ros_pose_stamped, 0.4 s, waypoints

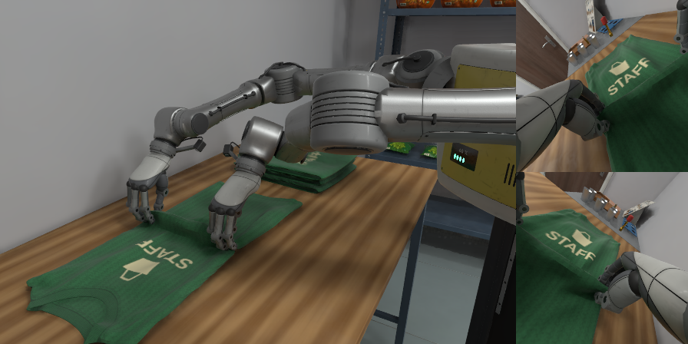R 702 -374 36, 2 2 -100, 75 66 2, 5, tips 18 44 132, 25 64 135, 6 66 135, -11 61 131. L 556 -213 37, 2 1 -100, -75 -67 -2, 7, tips 18 -44 132, 24 -66 135, 6 -67 135, -11 -63 131. Base. Camera 702 514 475, -27 -89 -36, -96 29 0
right_pose: {position: {x: 0.7021, y: -0.3740, z: 0.0356}, orientation: {x: 0.409, y: 0.912, z: 0.012, w: 0.003}}
right_gripper: {position: 0.0047}
right_thumb: {thumb_x: 0.0176, thumb_y: 0.0437, thumb_z: 0.1320}
right_index: {index_x: 0.0247, index_y: 0.0635, index_z: 0.1347}
right_middle: {middle_x: 0.0063, middle_y: 0.0656, middle_z: 0.1345}
right_ring: {ring_x: -0.0110, ring_y: 0.0609, ring_z: 0.1315}
left_pose: {position: {x: 0.5557, y: -0.2128, z: 0.0366}, orientation: {x: -0.913, y: 0.408, z: -0.007, w: 0.010}}
left_gripper: {position: 0.0070}
left_thumb: {thumb_x: 0.0176, thumb_y: -0.0437, thumb_z: 0.1324}
left_index: {index_x: 0.0240, index_y: -0.0664, index_z: 0.1349}
left_middle: {middle_x: 0.0062, middle_y: -0.0674, middle_z: 0.1348}
left_ring: {ring_x: -0.0113, ring_y: -0.0634, ring_z: 0.1315}
base: {forward: 0.0000, left: 0.0000, turn_left: 0.000}

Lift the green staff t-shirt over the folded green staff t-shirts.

right_pose: {position: {x: 0.7118, y: -0.3653, z: 0.0654}, orientation: {x: 0.409, y: 0.912, z: 0.006, w: 0.001}}
right_gripper: {position: 0.0000}
right_thumb: {thumb_x: 0.0176, thumb_y: 0.0549, thumb_z: 0.1280}
right_index: {index_x: 0.0236, index_y: 0.0548, index_z: 0.1317}
right_middle: {middle_x: 0.0063, middle_y: 0.0606, middle_z: 0.1335}
right_ring: {ring_x: -0.0110, ring_y: 0.0599, ring_z: 0.1314}
left_pose: {position: {x: 0.5654, y: -0.2033, z: 0.0657}, orientation: {x: -0.913, y: 0.409, z: -0.003, w: 0.007}}
left_gripper: {position: 0.0000}
left_thumb: {thumb_x: 0.0186, thumb_y: -0.0557, thumb_z: 0.1274}
left_index: {index_x: 0.0240, index_y: -0.0574, index_z: 0.1319}
left_middle: {middle_x: 0.0061, middle_y: -0.0640, middle_z: 0.1336}
left_ring: {ring_x: -0.0113, ring_y: -0.0628, ring_z: 0.1315}
